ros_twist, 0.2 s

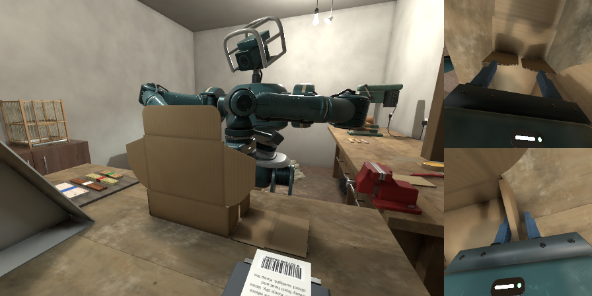R 557 -96 31, 44 0 -90, 0 -100 0, 28. L 533 126 85, 0 0 -100, 100 -2 0, 84. Base. Camera 971 302 298, -87 -44 -23, -45 89 -1

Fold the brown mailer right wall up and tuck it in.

right_twist: {linear: {x: 0.001, y: 0.002, z: -0.006}, angular: {x: -0.02, y: 0.01, z: 0.00}}
right_gripper: {position: 0.028}
left_twist: {linear: {x: -0.002, y: 0.004, z: 0.022}, angular: {x: -0.01, y: -0.03, z: 0.02}}
left_gripper: {position: 0.084}
cmd_vel: {linear: {x: 0.000, y: 0.000}, angular: {z: 0.00}}
